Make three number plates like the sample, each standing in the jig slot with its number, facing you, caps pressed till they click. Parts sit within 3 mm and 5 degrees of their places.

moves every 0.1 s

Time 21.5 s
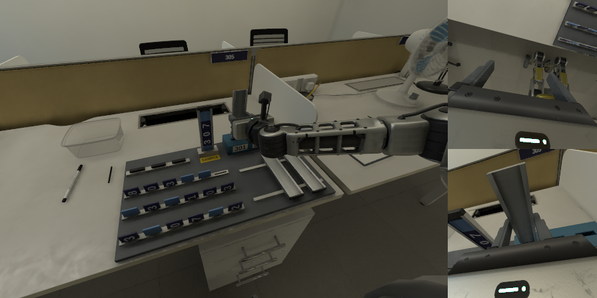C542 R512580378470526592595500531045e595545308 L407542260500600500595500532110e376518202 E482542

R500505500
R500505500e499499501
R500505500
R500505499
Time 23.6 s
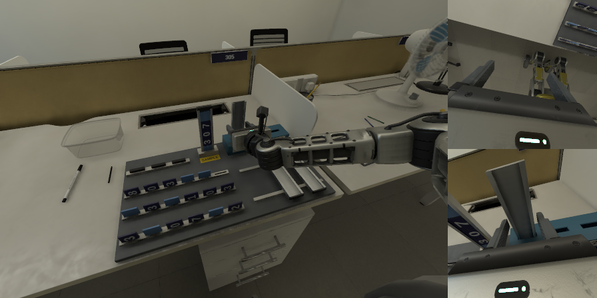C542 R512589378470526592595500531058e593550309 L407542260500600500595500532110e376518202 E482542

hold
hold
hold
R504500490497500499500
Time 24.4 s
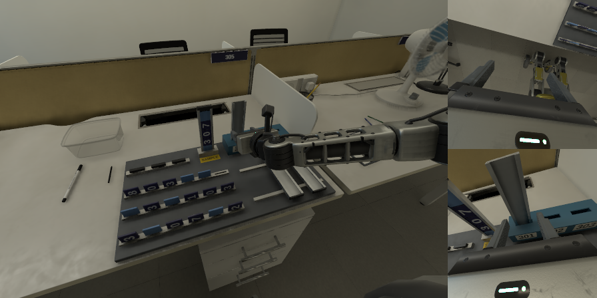C542 R515589370471539588595500531058e599544306 L407542260500600500595500532110e376518202 E482542

R514508483481500494500
R514508486481500494500
R514509488481500494500
R514509489480500494500
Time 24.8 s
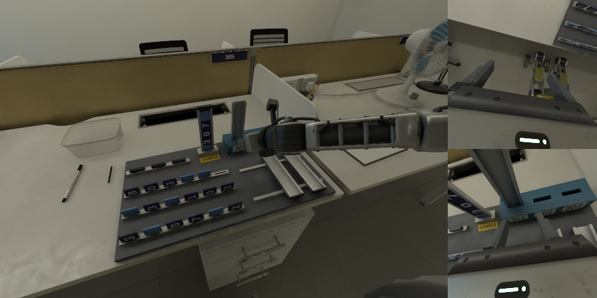C542 R522593362477566571595500531058e602539304 L407542260500600500595500532110e376518202 E482542

R514509488480500494500
R514508487481500494500
R514508487481500494500e500490501
R514507487481500494500e497490503
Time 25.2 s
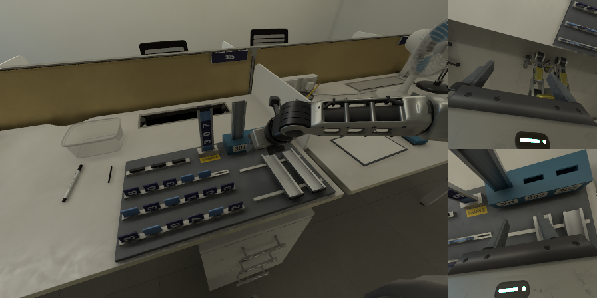C542 R528597357483585550595500532058e603534304 L407542260500600500595500532110e376518202 E482542

R514506487480500494500
R514506487480500494500
R514506486481500494500
R514506486481500494500
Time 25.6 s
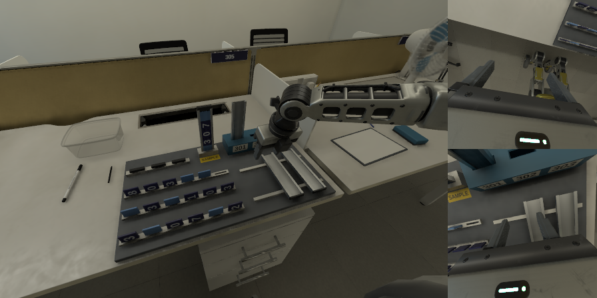C542 R533599352490596527595500532058e602532305 L407542260500600500595500532110e376518202 E482542

R514505487481500494500
R514505487481500493500
R514505486481500493500
R514505487482501494500
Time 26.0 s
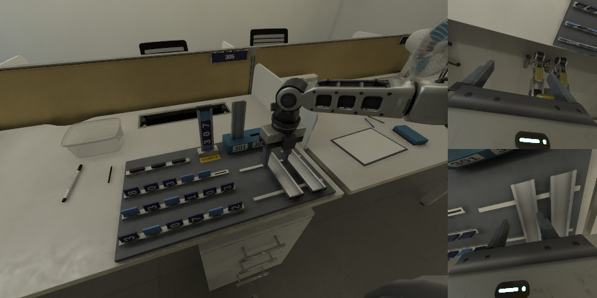C542 R540601345501600496595500532058e598532308 L407542260500600500595500532110e376518202 E482542

R513504488483500495500
R510502491487500496500
R507501494491500497500
hold
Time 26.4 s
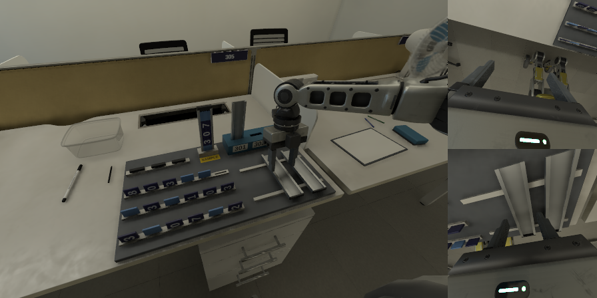C542 R545602342507597477595501532058e595533310 L407542260500600500595500532110e376518202 E482542

R501500499499500499500
hold
hold
hold
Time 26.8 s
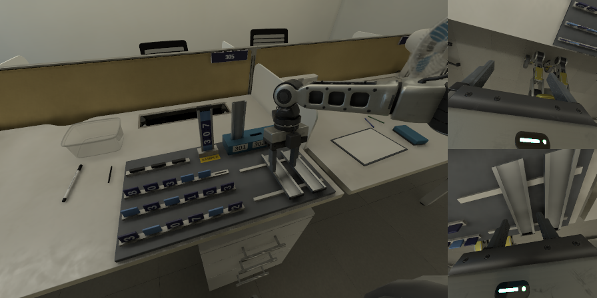C542 R545602341508597475595500532058e595533310 L407542260500600500595500532110e376518202 E482542

R500509500
R500517500e497503502
R500520500
R500517500
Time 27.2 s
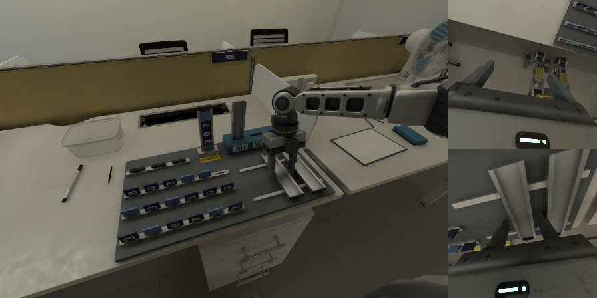C542 R545608341508597476595500532058e594535311 L407542260500600500595500532110e376518202 E482542

R500510500
R500503500
hold
R500500499500500500460
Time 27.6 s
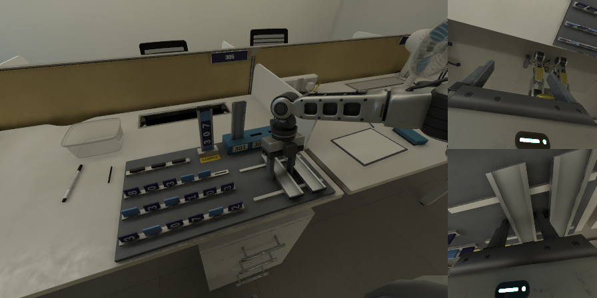C542 R545610341508597476595500532058e594536311 L407542260500600500595500532110e376518202 E482542

R500500500500500500460
R500500500500500500460
R500500500500500500490
R500500500500500500490
R500500500500500500490
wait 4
R500490500
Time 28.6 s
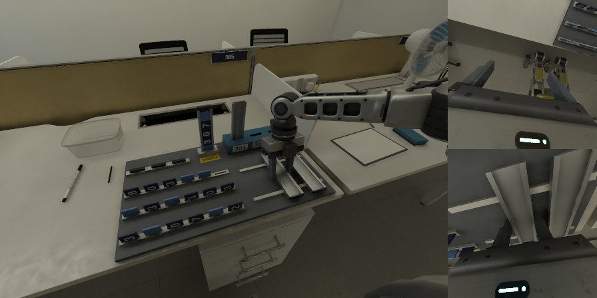C542 R545610341508597476595500532045e594536311 L407542260500600500595500532110e376518202 E482542

R500479502502500500500
R498470507507500502500
R495467513513500504500
R494472516517500506500
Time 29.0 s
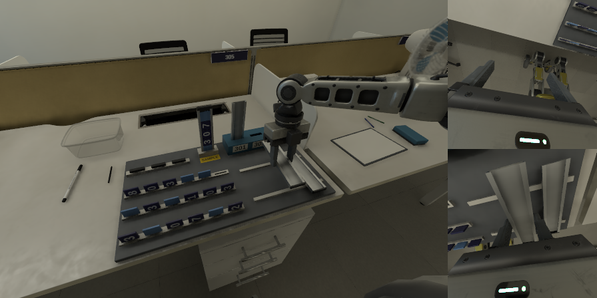C542 R544600344505599486595500532045e597532309 L407542260500600500595500532110e376518202 E482542

R493480517519500506500
R494487518519500506500
R493488519519500506500e511494490
R494490518519500507500
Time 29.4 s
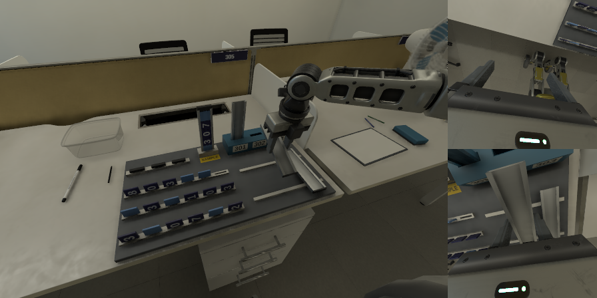C542 R541592353495598517595500532045e603529304 L407542260500600500595500532110e376517202 E482542

R493490518519500507500
R494491518519500506500
R494490517519500506500
R494490517519500506500
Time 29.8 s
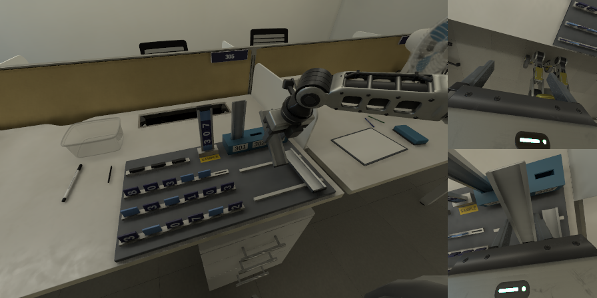C542 R538588359487591540595500531045e607530300 L407542260500600500595500532110e376517202 E482542

R494489517519500506500
R493489517519500506500
R493489517519500506500
R494489517519500506500
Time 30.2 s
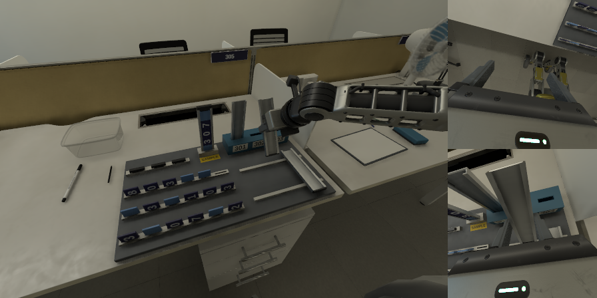C542 R535583367478572566595500531045e610532297 L407542260500600500595500532110e376517202 E482542

R495488517519500506500
R495488516519500506500
R494488516519500506500
R494488516519500506500
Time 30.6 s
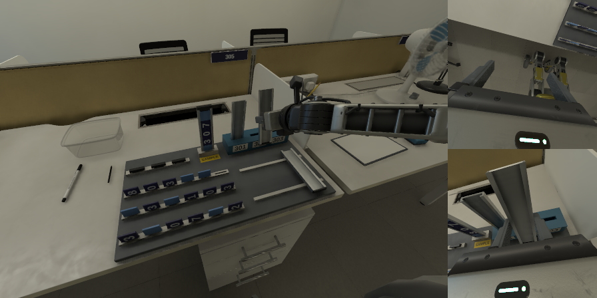C542 R533578374473549583595500531045e610535296 L407542260500600500595500532110e376517202 E482542

R494488516519500506500
R495491515517500505500
R495496514513500504500e494506506
R495504513508500503500
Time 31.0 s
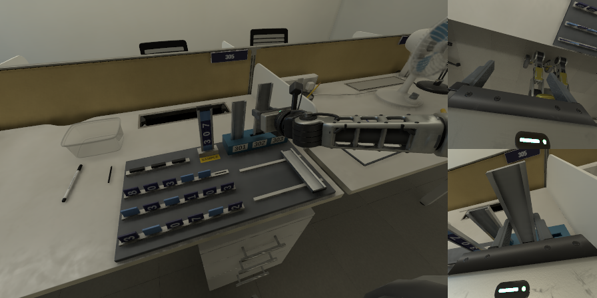C542 R530576381470528591595500531045e608540298 L407542260500600500595500532110e376518202 E482542

R496509513504500501500
R498508508
hold
hold
R500500500
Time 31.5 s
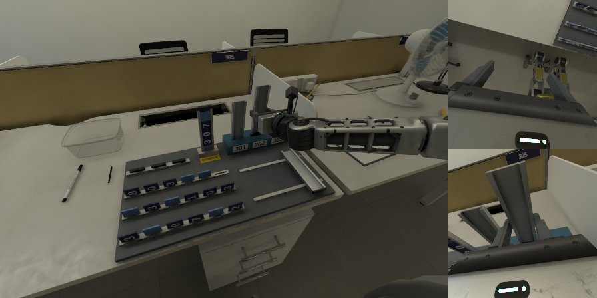C542 R529579383470526592595500531045e606542300 L407542260500600500595500532110e376518202 E482542

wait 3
R500501500
R500503500
R500505500501500501500
R500505500
